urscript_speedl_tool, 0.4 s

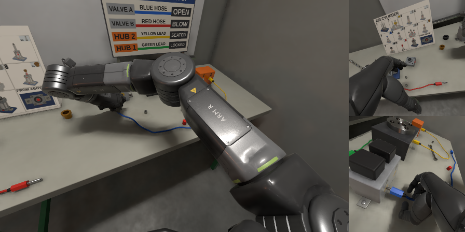R -218 402 433, -14 95 28, 90 0 44, 13, tips 17 27 106, 18 67 108, 6 44 74, -10 41 65, -22 39 59. L -430 192 27, 23 95 21, 67 0 -74, 96, tips 15 12 123, 21 -106 124, 4 -106 125, -13 -107 122, -28 -104 102. Base. Head -33 36. Camera 432, 7 70 71, 99 -10 0

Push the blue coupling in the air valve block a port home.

speedl(in_tool([0.004, 0.000, -0.001, 0.00, 0.00, 0.00]), a=5) # right
rq_move(244) # right
set_thumb([0.000, 0.013, 0.000]) # right
set_index([0.003, -0.023, 0.001]) # right
set_middle([0.000, 0.000, 0.000]) # right
set_ring([0.000, -0.001, 0.002]) # right
set_little([0.000, 0.000, 0.000]) # right
speedl(in_tool([0.000, 0.000, 0.000, 0.00, 0.00, 0.00]), a=5) # left
rq_move(0) # left
set_thumb([0.000, 0.000, 0.000]) # left
set_index([0.000, 0.000, 0.000]) # left
set_middle([0.000, 0.000, 0.000]) # left
set_ring([0.000, 0.000, 0.000]) # left
set_little([0.000, 0.000, 0.000]) # left
set_base([0.000, 0.000, 0.000])
set_head([0.00, 0.00])
